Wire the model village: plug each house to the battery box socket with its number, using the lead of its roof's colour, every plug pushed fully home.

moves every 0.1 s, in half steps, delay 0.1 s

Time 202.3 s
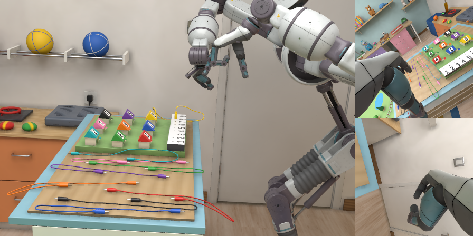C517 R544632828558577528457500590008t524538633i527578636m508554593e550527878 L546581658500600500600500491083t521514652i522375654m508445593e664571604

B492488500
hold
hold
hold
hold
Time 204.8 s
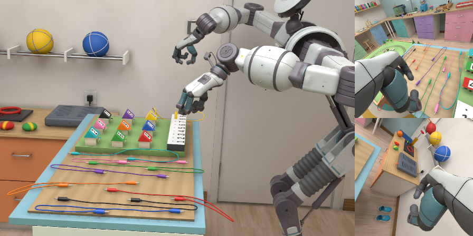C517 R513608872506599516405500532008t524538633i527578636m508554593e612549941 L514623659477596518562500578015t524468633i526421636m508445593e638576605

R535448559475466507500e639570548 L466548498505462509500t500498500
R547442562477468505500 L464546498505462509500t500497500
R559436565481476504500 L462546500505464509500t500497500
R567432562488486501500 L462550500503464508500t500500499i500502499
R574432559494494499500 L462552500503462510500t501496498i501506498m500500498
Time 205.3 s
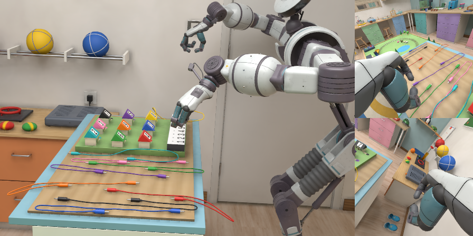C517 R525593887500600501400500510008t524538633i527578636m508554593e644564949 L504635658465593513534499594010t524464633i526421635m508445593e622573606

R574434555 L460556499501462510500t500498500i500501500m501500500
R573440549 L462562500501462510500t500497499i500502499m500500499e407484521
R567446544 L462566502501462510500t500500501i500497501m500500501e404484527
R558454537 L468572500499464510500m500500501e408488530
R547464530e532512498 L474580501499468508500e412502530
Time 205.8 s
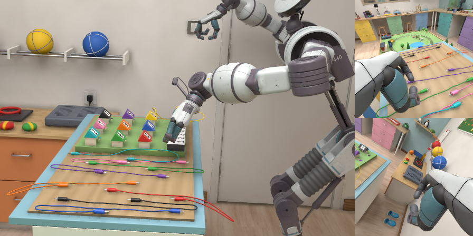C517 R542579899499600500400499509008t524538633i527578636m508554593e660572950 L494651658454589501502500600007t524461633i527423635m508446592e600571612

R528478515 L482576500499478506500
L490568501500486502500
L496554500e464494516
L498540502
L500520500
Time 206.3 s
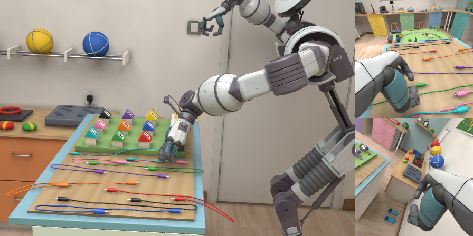C517 R546576901500600500400500509008t524538633i527578636m508554593e662573949 L491666657452588495490500600007t524462633i527422635m509446593e588571617

hold
hold
hold
hold
hold
hold
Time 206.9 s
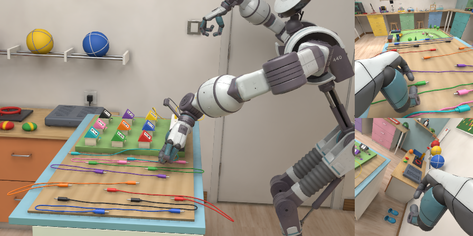C517 R546576901500600500400500509008t524538633i527578636m508554593e662573949 L492667657452588495490500600007t524462633i527422635m509446593e587571617

R498500500
hold
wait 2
L489510493t500499500i500501500
L478520483t500496499i500503499m500500499
R500500500 L472528479500502502500t500498500i500501500m499500500
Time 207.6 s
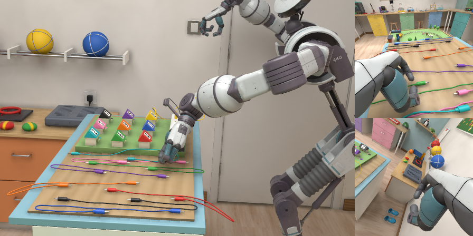C517 R546576901500600500400500509008t524538633i527578636m508554593e662572949 L490668657452588495490500600007t524461633i527422635m509446593e586571618

L476530481t500497499i500502499m500500499
L485528488t501494498i501506498m500500497
L495522495t500501500i500501500m500500501
L500512500t500502501i500499501
L500506500
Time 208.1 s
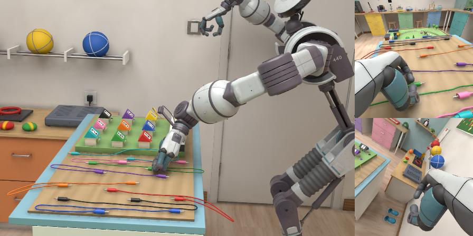C517 R546576901500600500400500509008t524538633i527578636m508554593e662572949 L486675653452587496491500600001t525457632i527426634m508446592e584573619

hold
hold
hold
L500500500
hold
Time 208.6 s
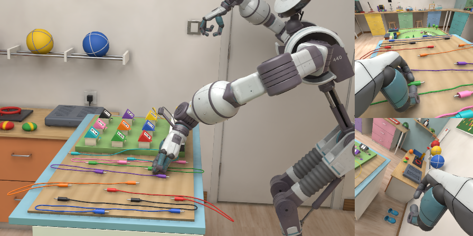C517 R546576901500600500400500509008t524538633i527578636m508554593e662572949 L486675653451587496491500600003t524459633i527424635m508446593e584573619

L500502500t499501501
L500504500
L500506500
hold
Lt499502501
hold
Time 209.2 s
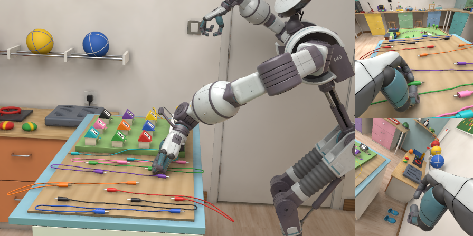C517 R546576901500600500400500509008t524538633i527578636m508554593e662572949 L486675653451587496491500600003t525459633i527424635m508446593e584573619

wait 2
Lt499503501
hold
L500504500
L500502500t499499501i500502500
Lt499496501i500505500
hold
Lt500496500i501505500
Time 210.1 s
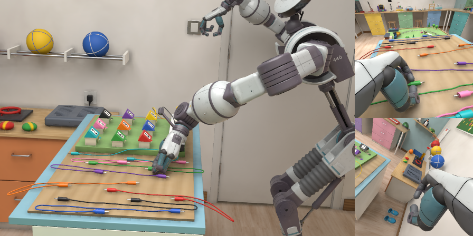C517 R546576901500600500400500509008t524538633i527578636m508554593e662572949 L486675654451587496491500600001t524458633i527427635m508446593e584573619

Lt500500499i500501500
Lt500498499i500503499m500500498
Lt500496498i500504498m500501496
Lt500496499
Lm500500496
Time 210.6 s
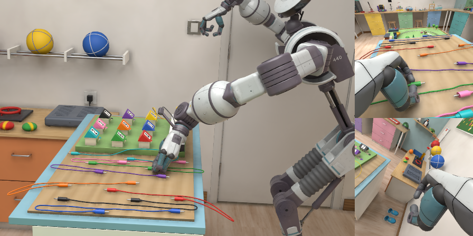C517 R546576901500600500400500509008t524538633i527578636m508554593e662572949 L486675653451587496491500600000t525457633i527430635m508446591e584573619

Lm500500496
Lm500500496
Lm500500496
hold
Lm501500497
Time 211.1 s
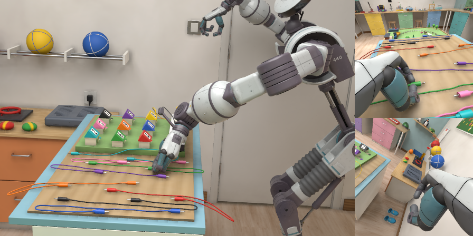C517 R546576901500600500400500509008t524538633i527578636m508554593e662572949 L486675653451587496491500600000t525457633i527430635m508446585e584573619

Lm500499497
hold
hold
hold
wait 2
L500496498t500495498i501504498
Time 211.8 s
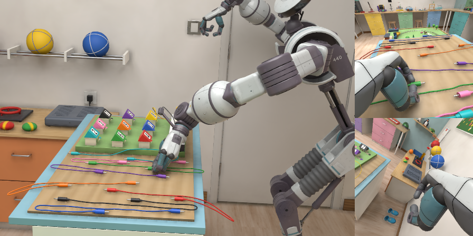C517 R546576901500600500400500509008t524538633i527578636m508554593e662572949 L486675653451587496491500600000t525457633i527430635m508445581e584573619

L500488498t500493497i501506497
L500478500m500500499
L500468502t501496498i501504498m500499498
L500452500500504498500t500497499i500503499
L498438500500508496500
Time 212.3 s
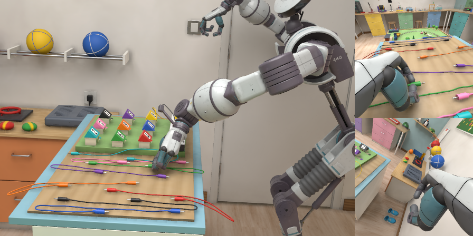C517 R546576901500600500400500509008t524538633i527578636m508554593e662572949 L486670653451587496492500600000t524456633i527430635m508444580e587571618

L498426498501520490500m500500501
L500420498500530486500i501503498
L500422498500536484500t501496498i501504498
L500428504498536486500i501503498
L501436512498536486500
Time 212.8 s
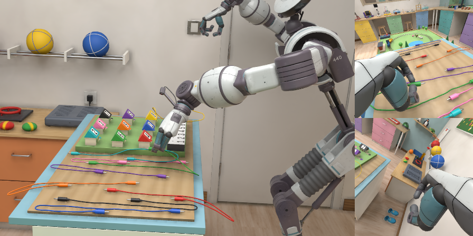C517 R546576901500600500400500509008t524538633i527578636m508554593e662572949 L486652654461592505513500599000t524456633i527430635m508444580e599567612

L502444520496536483500
L502454530496536483500
L504464539494536485500e509498495
L505476545494536485500
L505486547494536485500
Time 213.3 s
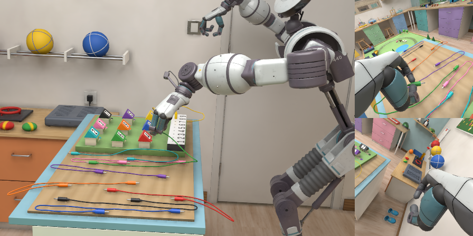C517 R546576901500600500400500509008t524538633i527578636m508554593e662572949 L488640661477597511543500590000t524456633i528429635m508444580e603566611

L504492549491536487500t500497499
L505496547491536487500
L505498547489538487500
L505498547489536487500
L505500547489536489500
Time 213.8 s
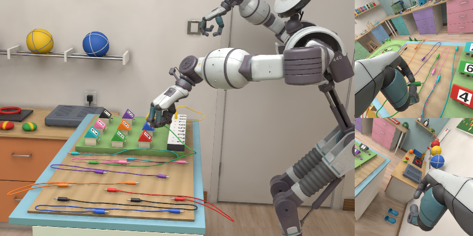C517 R546576901500600500400500509008t524538633i527578636m508554593e662572949 L490638673492599507570500572000t524456633i528429635m508444580e598562613

L505500547489536491500
L505500545487536490500e481492508
L505498545487536490500e479492510
L505500545487536492500e479492510
L503498543487534494500e481490508
